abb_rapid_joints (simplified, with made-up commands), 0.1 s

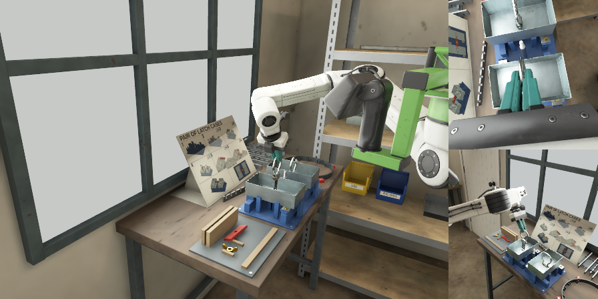R joints 36 112 -103 93 -96 97 127, 846 -35 216, 16 -55 -82, -96 -28 0, 7. Torso joints 373. Base. Camera 185 841 630, 69 -64 -34, -67 -74 2
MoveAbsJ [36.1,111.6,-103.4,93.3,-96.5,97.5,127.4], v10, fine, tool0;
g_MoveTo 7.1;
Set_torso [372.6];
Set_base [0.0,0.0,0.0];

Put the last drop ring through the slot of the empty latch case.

MoveAbsJ [35.9,111.2,-103.7,93.5,-96.8,97.3,127.9], v30, fine, tool0;
g_MoveTo 0.0;
